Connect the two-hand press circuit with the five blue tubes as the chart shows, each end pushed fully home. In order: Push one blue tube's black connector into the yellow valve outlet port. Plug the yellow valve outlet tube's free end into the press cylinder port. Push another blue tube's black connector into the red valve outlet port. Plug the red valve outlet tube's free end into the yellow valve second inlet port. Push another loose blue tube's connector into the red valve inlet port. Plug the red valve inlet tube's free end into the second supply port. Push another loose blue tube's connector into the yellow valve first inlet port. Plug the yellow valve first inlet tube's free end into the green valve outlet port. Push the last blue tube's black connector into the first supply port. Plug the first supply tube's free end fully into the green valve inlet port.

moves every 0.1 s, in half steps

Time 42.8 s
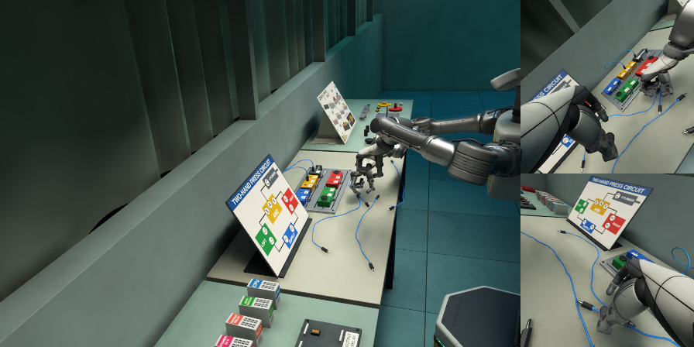C524 R594718672504595469402499482012t516531622i518571623m507547580r489544571e680679756 L589676625500600500580500440012t516470622i518429624m507453580r489456571e638627527

hold
hold
R506508489t501503500i500498500
R508520477500498500500t500503499i500498499
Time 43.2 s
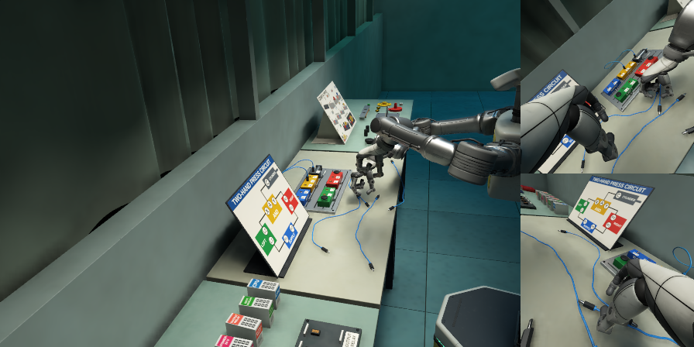C524 R594719671504595469402499482010t517532622i518570623m507547580r489544571e679680755 L589676625500600500580500440012t516470622i518429624m507453580r489456571e638627527

R508530469t501510497i501491497m500500497r500500498
R508534471500498500500t500501500i500498500m499500500r500500501
R506530481t500504499i500496499m500500499r500500499
R505524491t499497502i499503502m500500501r500500501
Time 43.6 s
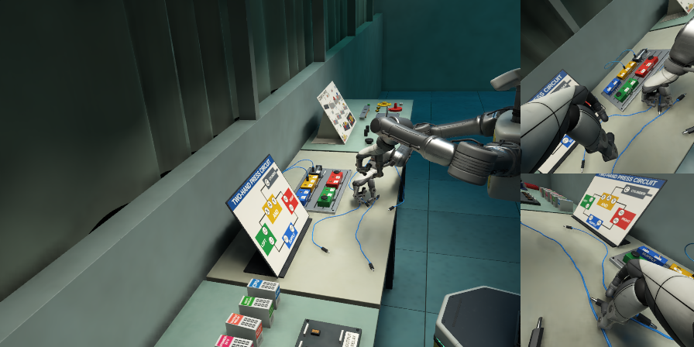C524 R595726665505595469402499481003t518537621i519565622m507547579r489544570e678685752 L589676625500600500580500440012t516470622i518429624m507453580r489456571e638627527

R504516499m500500501
R504508501
Rt500499500
R502502501t500498500
Rt500501500i500498500
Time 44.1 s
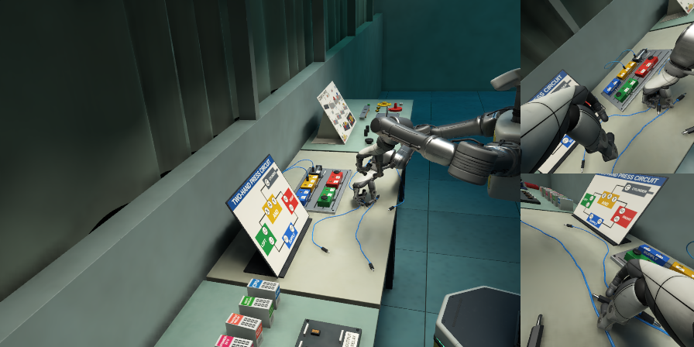C524 R595728665505595469402499481006t517535622i518567623m507547580r489543571e679687751 L589676625500600500580500440012t516470622i518429624m507453580r489456571e638627527

Rt501504500i501496500
hold
Rt500504500i500496500
Rt500499500i499500500
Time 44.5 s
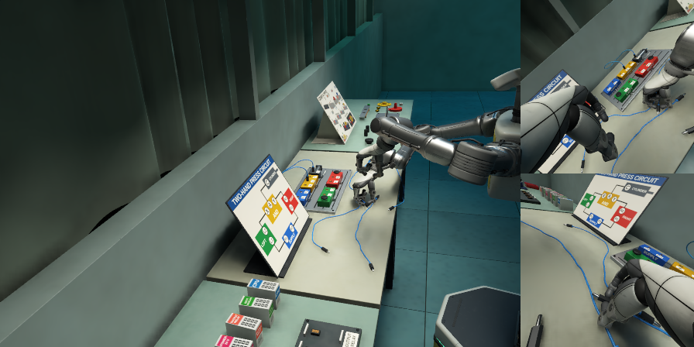C524 R595728665505595469402499481001t518538622i519564623m507547580r489543571e679687751 L589676625500600500580500440012t516470622i518429624m507453580r489456571e638627527

Rt500504499i500496498m500500499r500500499
Ri501495498m500500498r500500498
Rm500500497
Rt500504499r500500498
Rt500504499
Rt500504499m500500499
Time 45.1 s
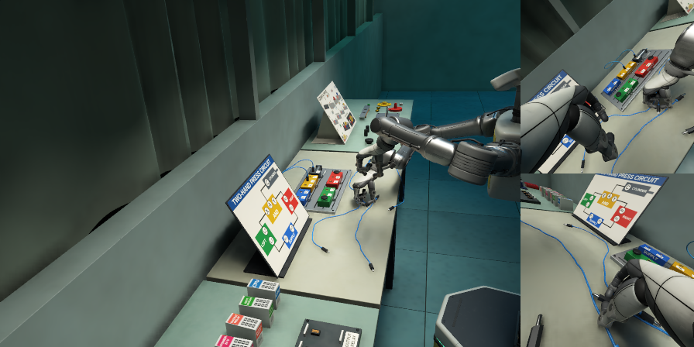C524 R595728665505595469402499481000t518539622i519563623m507547577r489544568e679687751 L589676625500600500580500440012t516470622i518429624m507453580r489456571e638627527

Rt500504499
R504498501
R504492501
R502478501
R501462504504500501500r500501499
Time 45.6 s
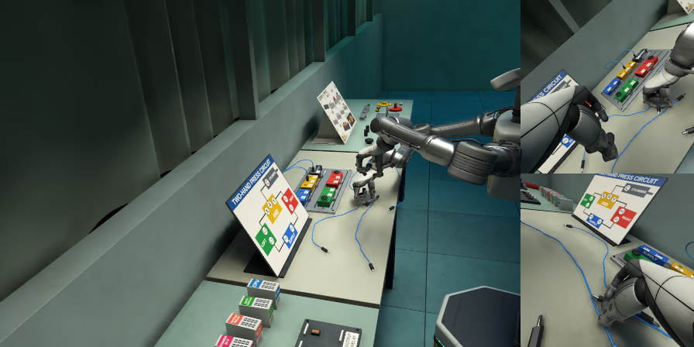C524 R595726665505595469402499481000t518540622i519561623m507547576r489544568e679685752 L589676625500600500580500440012t516470622i518429624m507453580r489456571e638627527

R496436513514500503500t500504499i500496499m500500499
R490414522526502504500t500505499m500500497r500501498e474414496
R485404533538506506500t500506498i501495498r500500497e470392488
R479406544550506508500t500507497i501493497m500500497r500500497e468384475
